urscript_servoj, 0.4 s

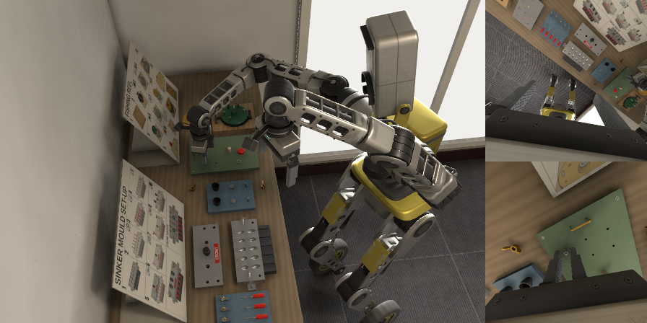R joints 73 70 -81 88 -95 83 -123, 442 -427 866, 0 0 -100, -63 -77 0, 16. L joints 143 -5 -125 35 -30 115 -144, 446 41 1303, 0 0 -100, 0 -100 0, 110. Torso joints 389. Base. Camera 861 649 2166, -31 -58 -76, -86 50 -3
servoj([1.2827, 1.2272, -1.4213, 1.5402, -1.6618, 1.4472, -2.1458]) # right
rq_move(217) # right
servoj([2.5009, -0.0808, -2.1843, 0.6105, -0.5229, 2.0096, -2.5102]) # left
rq_move(0) # left
set_torso([0.389])
set_base([0.000, 0.000, 0.0000])

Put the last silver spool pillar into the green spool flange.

servoj([1.2628, 1.2189, -1.4282, 1.5305, -1.6688, 1.4205, -2.1460]) # right
set_base([0.000, 0.000, 0.0003])
